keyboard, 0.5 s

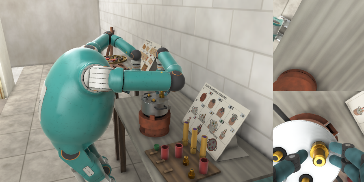R 141 528 1303, 1 100 2, 95 0 -32, 33, tips 0 -26 145, 12 24 146, -12 24 146. L -11 579 1503, 0 100 2, 67 -1 74, 126, tips 0 95 132, 12 -93 134, -12 -93 134. Base. Camera 769, -1 37 93, 100 2 0

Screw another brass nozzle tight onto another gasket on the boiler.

R> d11 r52 s55 q13
